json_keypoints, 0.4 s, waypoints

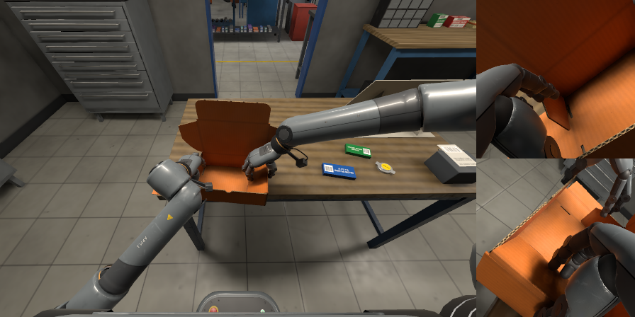R 506 -77 869, 2 -7 -100, 0 100 -7, 49, tips 17 13 124, 26 78 125, 6 78 124, -15 72 121. L 494 142 876, 14 3 -99, -99 6 -14, 96, tips 16 7 123, 28 -100 125, 6 -111 122, -18 -105 121. Base. Head 0 49. Camera 127 0 1392, 66 0 -75, 0 -100 0
{"right": {"points": [503.6, -68.9, 989.1, 505.9, -111.5, 871.8, 505.7, -42.8, 867.1], "thumb": [16.6, 12.6, 123.8], "index": [26.3, 77.6, 124.6], "middle": [5.6, 78.4, 124.2], "ring": [-14.8, 72.1, 121.4]}, "left": {"points": [476.4, 138.2, 995.1, 436.4, 145.5, 868.2, 550.9, 138.7, 884.6], "thumb": [16.2, 6.7, 122.7], "index": [28.5, -100.3, 125.2], "middle": [5.6, -111.1, 122.3], "ring": [-17.8, -104.8, 121.1]}, "base": [0.0, 0.0, 0.000], "head": [0.001, 0.850]}

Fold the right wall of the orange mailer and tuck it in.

{"right": {"points": [506.3, -68.0, 982.2, 506.5, -103.6, 864.8, 508.6, -52.1, 860.5], "thumb": [17.7, 20.5, 122.8], "index": [26.3, 73.7, 124.6], "middle": [5.6, 76.9, 124.2], "ring": [-15.0, 72.0, 121.4]}, "left": {"points": [478.7, 138.3, 991.3, 438.4, 145.4, 865.1, 550.5, 138.8, 879.7], "thumb": [16.9, 9.4, 121.9], "index": [29.2, -104.4, 123.2], "middle": [5.6, -108.4, 123.5], "ring": [-18.1, -106.6, 119.6]}}
